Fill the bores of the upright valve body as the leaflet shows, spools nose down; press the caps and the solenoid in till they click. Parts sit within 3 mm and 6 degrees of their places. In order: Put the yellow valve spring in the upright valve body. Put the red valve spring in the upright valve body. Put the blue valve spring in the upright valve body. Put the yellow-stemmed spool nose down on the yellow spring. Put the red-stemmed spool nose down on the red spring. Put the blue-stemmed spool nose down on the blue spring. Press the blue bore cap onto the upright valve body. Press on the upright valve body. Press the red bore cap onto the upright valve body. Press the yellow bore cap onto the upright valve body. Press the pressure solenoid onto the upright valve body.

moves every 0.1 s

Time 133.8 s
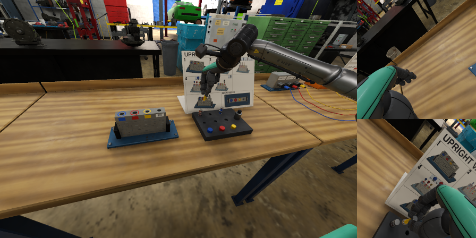C540 R531557363500600500475500597002t516537624i524553625m506555625r490542556l478541551e606527289 L406522301500600500525500403096t515512623i521394624m504394625r487393622l472396602e380525217 E485528

R453478480e477485516
R452482480e472483517
R451486479
R450489479
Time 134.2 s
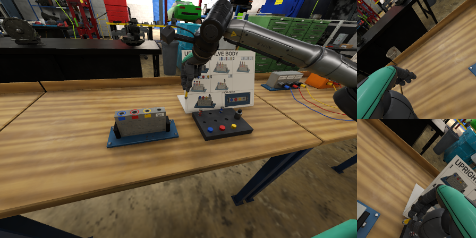C540 R510550353500600500475500597002t516537624i524553625m506555625r490542556l478541551e595521296 L406521300500600500525500403096t515512623i521394624m504394625r487393622l472396602e380525218 E485528

R449491478
R449494478
R451499479
R454502481
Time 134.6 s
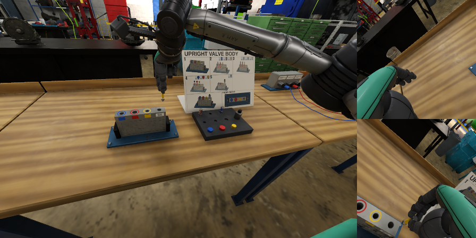C540 R489548344500600500475500597002t516537624i524553625m506555625r490542556l478541551e579517302 L406521300500600500525500403096t515512623i521394624m504394625r487393622l472396602e380525218 E485528

R461507483
R470511487
R482513492
R492513497
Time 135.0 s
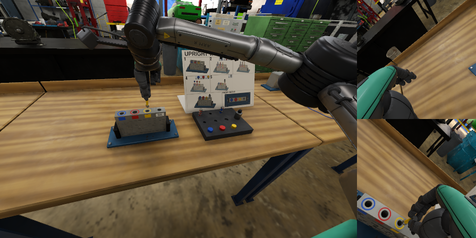C540 R477553339500600500475500597002t516537624i524553625m506555625r490542556l478541551e569516304 L406521300500600500525500403096t515512623i521394624m504394625r487393622l472396602e380525218 E485528

R498508499
hold
hold
hold
R501502500
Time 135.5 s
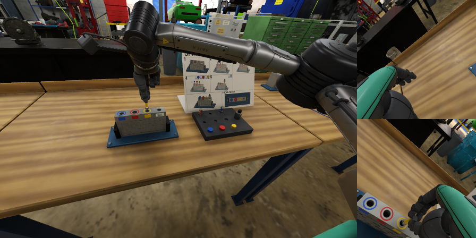C540 R477554339500600500475500597002t516537624i524553625m506555625r490542556l478541551e568517305 L406521300500600500525500403096t515512623i521394624m504394625r487393622l472396602e380525218 E485528

R501505500t500514495r500501499
R500506500
R500506500
R500507499
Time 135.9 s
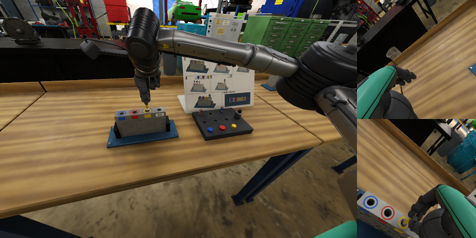C540 R477557339500600500475500597002t515537624i524553625m506555625r490543556l478541551e569518305 L406521300500600500525500403096t515512623i521394624m504394625r487393622l472396602e380525218 E485528

R500509499
R500512500
R500514500
R500513499
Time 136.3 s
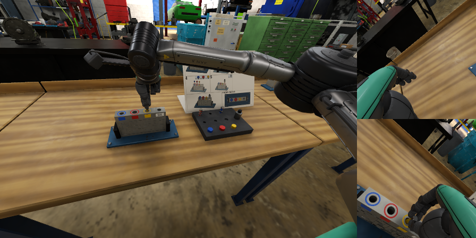C540 R477562339500600500475500597002t515538624i524553625m506556625r490543556l478541551e569520305 L406521300500600500525500403096t515512623i521394624m504394625r487393622l472396602e380525218 E485528

R500510499
R500505500
R500501500
hold
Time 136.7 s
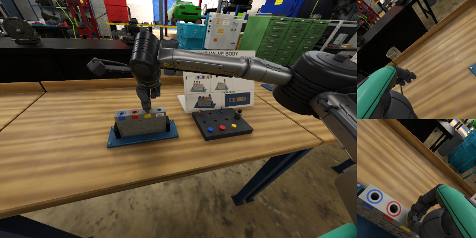C540 R477565339499600500475500597002t515538624i524553625m506556625r490543556l478541551e569522306 L406521300500600500525500403096t515512623i521394624m504394625r487393622l472396602e380525218 E485528

hold
Rt500507498i499496499m500496498
R500498500t500501500i500499500m500499500
Rt500499500i500501500m500501500e499495499
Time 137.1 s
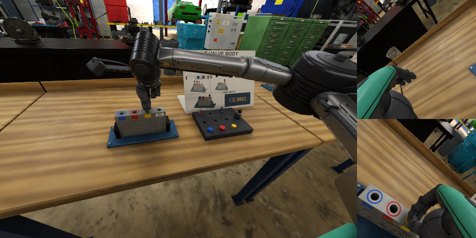C540 R477564339499600500475500597004t515536625i524554626m506556626r490543556l478541551e569521306 L406521300500600500525500403096t515512623i521394624m504394625r487393622l472396602e380525218 E485528

Rt500499500i500502500m500501500
Rt500498499i500503499m500502499
R500499499t500498500i500503500m500503500
R501491500t500492500i501511500m500509500r500499504l500500502
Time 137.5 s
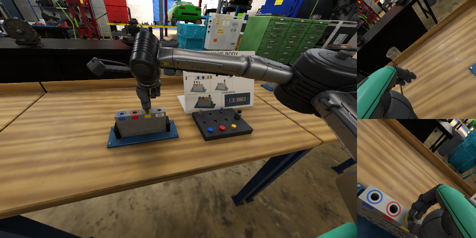C540 R477564339500600500475500597010t515534624i524558625m506560626r490543556l478541551e569520305 L406521301500600500525500403096t515512623i521394624m504394625r487393622l472396602e380525217 E485528

R504483502t500492500i500511500m500509500l500499503
R517481508r500498507l501497504
R532483514l501498505
R543488519r500501503l500500503
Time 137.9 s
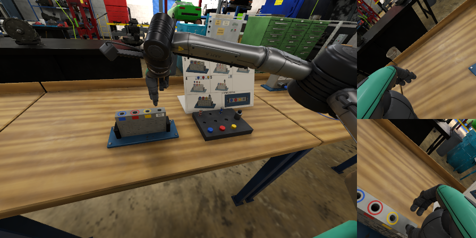C540 R486557344500600500475500597026t515526624i524568625m506568626r490541563l479539557e575519304 L406521301500600500525500403096t515512623i521394624m504394625r487393622l472396602e380525218 E485528

R547494521r500500502l500501503
R548499522r500500502l500500502
R548502522
R547506522r500499501
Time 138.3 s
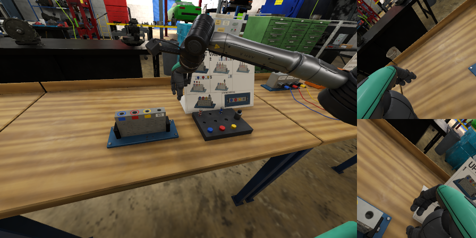C540 R507557353500600500475500597026t515526624i524568625m506568626r490541565l478539559e590522299 L406521301500600500525500403096t515512623i521394624m504394625r487393622l472396602e380525217 E485528

R547510522r500499501l501500501
R546515521
R544520520
R537528517
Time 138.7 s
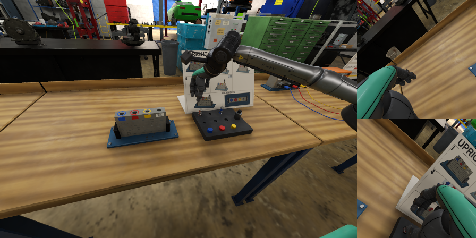C540 R526564363500600500475500597026t515526624i524568625m506568626r490540566l479539560e602527293 L406521301500600500525500403096t515512623i521394624m504394625r487393622l472396602e379525217 E485528

R529533513
R518534508e508508494
R508531504
R502523501
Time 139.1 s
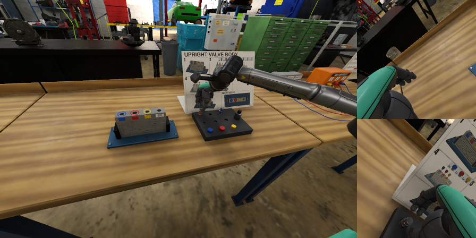C540 R532578366500600500475500597026t515526624i524568625m506568626r490540566l479539560e606532290 L406522301500600500525500403096t515512623i521394624m504394625r487393622l472396602e379525217 E485528

R500517499
R500507500
R500502500
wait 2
Rt500504500i500496500m501495500
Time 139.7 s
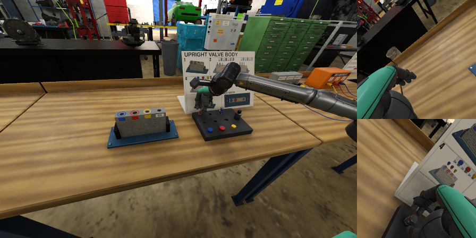C540 R532581366500600500475500597026t515526624i524568625m506568626r490540566l479539560e607533290 L406522301500600500525500403096t515512623i521394624m504394625r487393622l472396602e380525217 E485528

hold
Rt500504500i500496500m500494500
Rt500504500i500496500m500494499
Ri500496500m500494499
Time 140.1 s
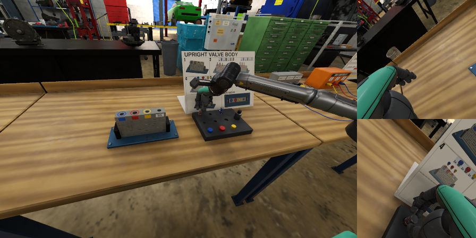C540 R532581366500600500475500597016t515531624i524563625m506561625r490540566l479539560e607533290 L406522301500600500525500403096t515512623i521394624m504394625r487393622l472396602e380525217 E485528

Rt500504500i500496500m500495500
Rt500502500i500496500m500500501
Rt500499500i500496500m500501500
Ri500495500
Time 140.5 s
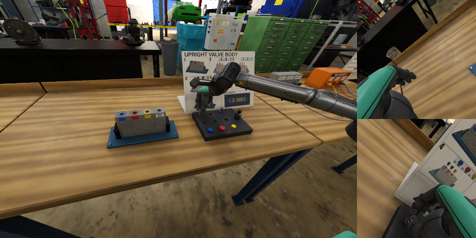C540 R532581366500600500475500597011t515532625i524558625m507559626r490540566l479539560e607533290 L406522301500600500525500403096t515512623i521394624m504394625r487393622l472396602e380525217 E485528

Rt500504499i499499500m500497499
Rt501511497i499499499m499494498r500500498l500500498
Rr500500497
Rt501510497i499496498r500500497l501500497
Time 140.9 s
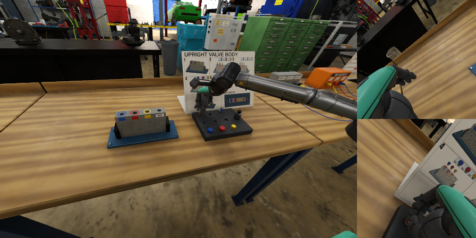C540 R532581366500600500475500597009t515534624i524558625m506558625r490540564l479539558e606533290 L406522301500600500525500403096t515512623i521394624m504394625r487393622l472396602e380525217 E485528

Rm500495498r500500497
Rr500500497l501501497
Rr500500497
Rr500500497l500500498
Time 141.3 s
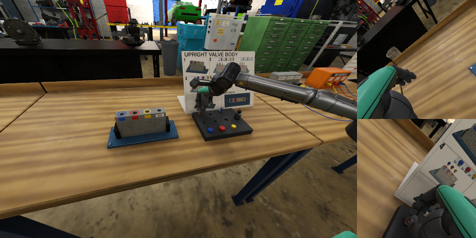C540 R532581366500600500475500597008t515534624i523558625m506557625r490540561l479540555e607533290 L406522301500600500525500403096t515512623i521394624m504394625r487393622l472396602e380525217 E485528

Rt500509498r500501497l500500498
R501496499
R500490499r500501498l500501498
R498479499
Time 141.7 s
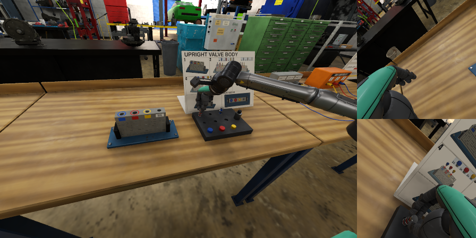C540 R532580366500600500475500597008t515534624i523558625m506558625r490541558l479540553e607533289 L406522301500600500525500403096t515512623i521394624m504394625r487393622l472396602e379525217 E485528

R495467498
R487460494m500494497r500501499l500501499
R476459489t500511496i499495498m500493497
R466463485t500512496i499494498r499501499
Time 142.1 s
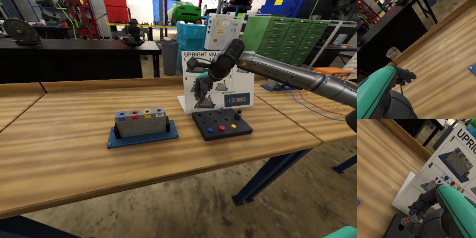C540 R527564363500600500475500597008t515534624i523558625m506557625r490542557l478542551e603528292 L406522301500600500525500403096t515512623i521394624m504394625r487393622l472396602e379525217 E485528

R459468483t500513496m500493497r499501499e475482515
R455474481e472482515
R454479480t499513496e469484515
R453484480r500501500e467486514
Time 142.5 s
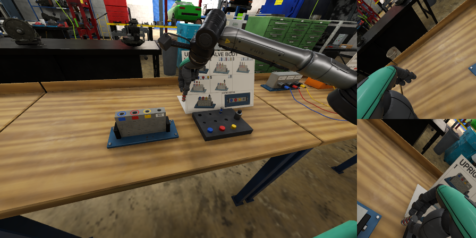C540 R508553355500600500475500597008t515535624i524558625m507557625r490542556l478542551e592521298 L406521301500600500525500403096t515512623i521394624m504394625r487393622l472396602e380525218 E485528

R452488479
R451489479
R451493479
R451496479
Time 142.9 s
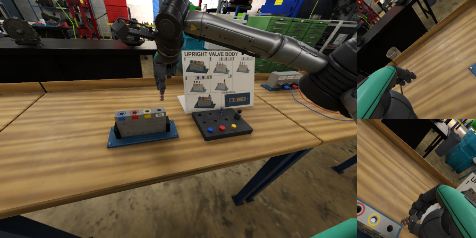C540 R487548346500600500475500597008t515535624i524557625m507558625r490543556l478542551e576516303 L406521301500600500525500403096t515512623i521394624m504394625r487393622l472396602e380525218 E485528

R453500479
R459504482
R466509485
R477512490
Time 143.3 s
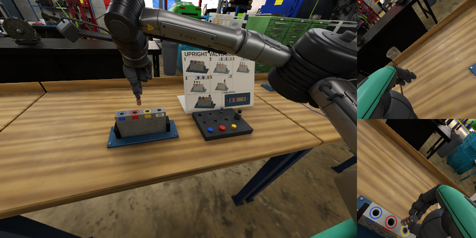C540 R470550338500600500475500597008t515535624i524557625m507558625r490543556l478542551e561514305 L406521301500600500525500403096t515512623i521394624m504394625r487393622l472396602e380525218 E485528

R489513495m499492496
R497510499
R500505499
hold
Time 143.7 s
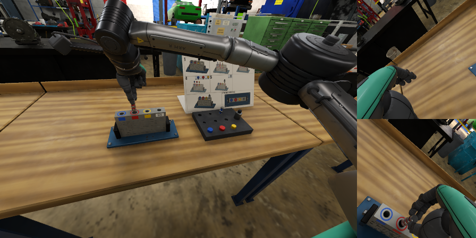C540 R466555337500600500475500597008t515535624i524557625m506557625r490543556l478542551e558516305 L406521301500600500525500403096t515512623i521394624m504394625r487393622l472396602e380525217 E485528

hold
hold
R500502500
R500505499
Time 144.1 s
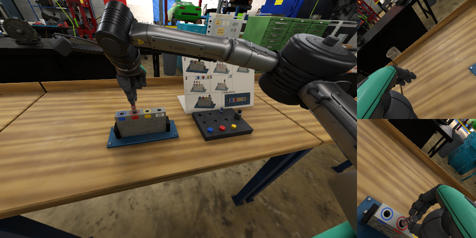C540 R466555337500600500475500597008t515535624i524557625m506557625r490543556l478542551e558516305 L406521301500600500525500403096t515512623i521394624m504394625r487393622l472396602e380525218 E485528

R500506499
R501506500
R500507500
R500508500
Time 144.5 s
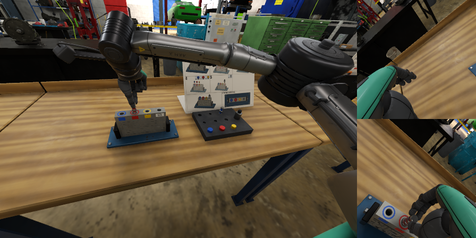C540 R466559337500600500475500597008t515535624i524557625m506557625r490543556l478542551e558517305 L406521301500600500525500403096t515512623i521394624m504394625r487393622l472396602e380525217 E485528

R500511500
R500514500
R500513500
R500510500
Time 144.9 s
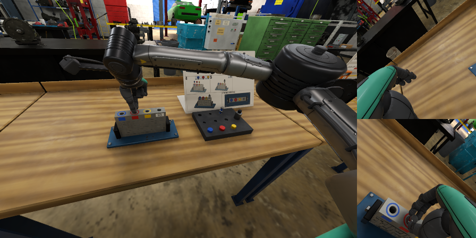C540 R466564337500600500475500597008t515535624i523557625m506557625r490543556l478542551e559519306 L406521301500600500525500403096t515512623i521394624m504394625r487393622l472396602e380525217 E485528

hold
R500501500
hold
hold
Rt500506498i500497499m500496498
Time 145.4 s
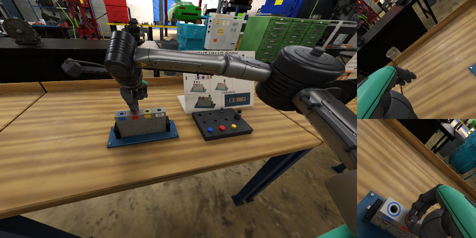C540 R466565337500600500475500597008t515534624i524557625m506557625r490543556l478542551e559520306 L406521301500600500525500403096t515512623i521394624m504394625r487393622l472396602e380525218 E485528

R500498500t501500500i500501500m500499500
Rt500499500m500501500
Rt500499500i500502500m500502500
Rt499499500i500502500m500502500
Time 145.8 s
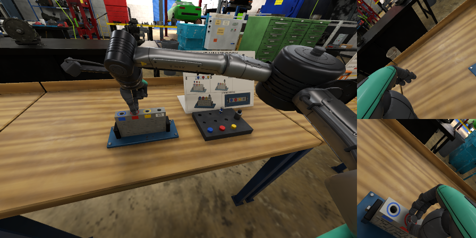C540 R466565337499600500475500597012t515532624i524559625m506559625r490543556l478542551e559520306 L406521301500600500525500403096t515512623i521394624m504394625r487393622l472396602e380525217 E485528

R500498500t500498500i500503500m500503500
R502491500t500495500i500506500m500507500r500498503l501498502
R506484501i500506500r500497504l501498503
R520483507r500498506l500498505
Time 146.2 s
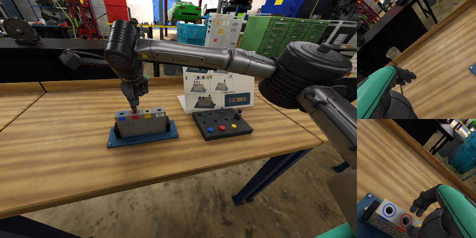C540 R468560337499600500475500597023t515528624i524565625m506566625r490540559l479540554e560518306 L406521301500600500525500403096t515512623i521394624m504394625r487393622l472396602e380525218 E485528

R534486513r500500504
R545489516r500500503
R549493518r500500502l501500502
R550496519r500500502
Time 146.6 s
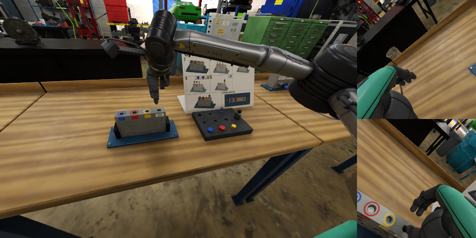C540 R487556345499600500475500597024t515527624i524566625m506566625r490540564l479539557e575519304 L406521301500600500525500403096t515512623i521394624m504394625r487393622l472396602e379525217 E485528

R550498518r500500502l501500502
R551499518r500500502l500500502e537503486
R551500518
R550502519
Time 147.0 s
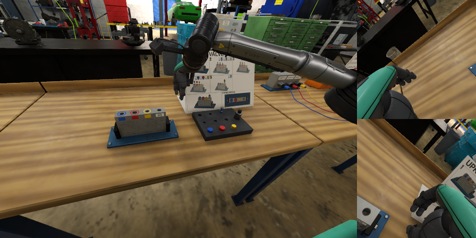C540 R506556352500600500475500597024t515527624i524566625m506566625r490540566l478539559e592521298 L406521301500600500525500403096t515512623i521394624m504394625r487393622l472396602e380525217 E485528

R550504519
R550505518500501500500
R550506518
R549508518
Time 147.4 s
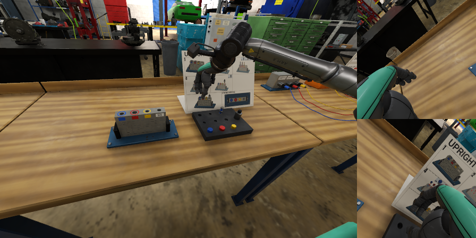C540 R531559361499600500476500597024t515527624i524566625m506566625r490540566l478539560e605526290 L406521301500600500525500403096t515512623i521394624m504394625r487393622l472396602e380525217 E485528

R549511518
R548514518
R547518517
R543523516
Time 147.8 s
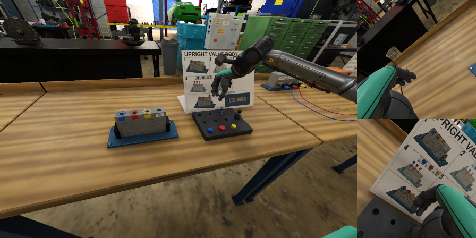C540 R551565369500600500476500597024t515527624i524566625m506566625r490540566l478539560e613530283 L406521301500600500525500403096t515512623i521394624m504394625r487393622l472396602e380525217 E485528

R536528513
R523530508e507504492
R511530504500501500500
R504523502
